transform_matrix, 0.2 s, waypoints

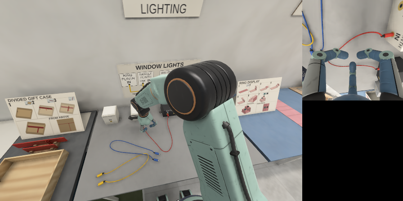R 440 156 97, 3 -14 -99, 76 -64 11, 24, tips 0 -20 132, 17 10 132, -17 10 132. Base. Head -9 43. Camera 54 197 705, 72 -12 -68, -16 -99 0
matrix: 0.648 0.761 0.028 0.440 0.756 -0.639 -0.139 0.156 -0.088 0.111 -0.990 0.097; gripper: 0.024; thumb: 0.000 -0.020 0.132; index: 0.017 0.010 0.132; middle: -0.017 0.010 0.132
base: 0.000 0.000 0.000
head: -0.163 0.749

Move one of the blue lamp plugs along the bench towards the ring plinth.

matrix: 0.827 0.559 -0.055 0.412 0.549 -0.825 -0.137 0.152 -0.122 0.083 -0.989 0.097; thumb: 0.000 -0.020 0.133; index: 0.017 0.009 0.132
head: -0.164 0.748
